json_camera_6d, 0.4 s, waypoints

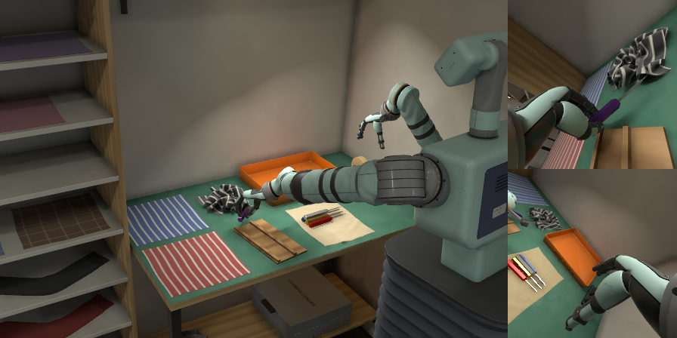R 379 -91 1863, -2 90 44, -59 -37 72, 81, tips 13 -10 103, 18 89 104, 3 90 105. L -31 146 1880, -32 85 42, 92 39 -9, 11, tips 12 -29 104, 17 -52 105, 4 -53 105. Base. Camera 1013, 2 -90 -44
{"right": {"position": [0.379, -0.091, 1.863], "rotation": [-0.810, 0.242, -0.535, -0.586, -0.368, 0.722], "gripper": 0.081, "thumb": [0.013, -0.010, 0.103], "index": [0.018, 0.089, 0.104], "middle": [0.003, 0.090, 0.105]}, "left": {"position": [-0.031, 0.146, 1.880], "rotation": [0.245, -0.356, 0.902, 0.915, 0.392, -0.094], "gripper": 0.011, "thumb": [0.012, -0.029, 0.104], "index": [0.017, -0.052, 0.105], "middle": [0.004, -0.053, 0.105]}, "base": [0.000, 0.000, 0.000]}

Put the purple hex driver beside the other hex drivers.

{"right": {"position": [0.379, -0.091, 1.863], "rotation": [-0.810, 0.242, -0.534, -0.586, -0.368, 0.722], "gripper": 0.081, "thumb": [0.013, -0.010, 0.103], "index": [0.018, 0.089, 0.104], "middle": [0.003, 0.090, 0.105]}, "left": {"position": [0.111, 0.130, 1.890], "rotation": [0.630, -0.338, 0.699, 0.715, 0.604, -0.352], "gripper": 0.000, "thumb": [0.014, -0.045, 0.097], "index": [0.017, -0.042, 0.101], "middle": [0.004, -0.045, 0.102]}, "base": [0.000, 0.000, 0.000]}
